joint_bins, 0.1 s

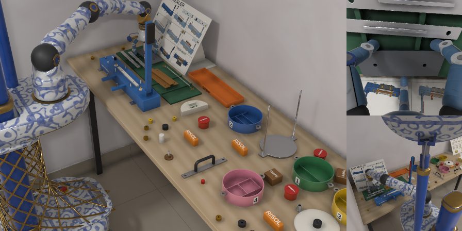R joints -39 75 -44 46 45 72 -55, 643 255 25, 0 0 -100, 46 89 0, 102, tips 0 -58 147, 52 30 147, -51 29 147. Torso joints 531. Base. Camera -402 -1761 1245, 42 70 -58, 86 -52 0

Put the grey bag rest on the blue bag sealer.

128 128 128 128 128 128 128 170 128 129 128 127 127 128 129 127 128 128 128 128 128
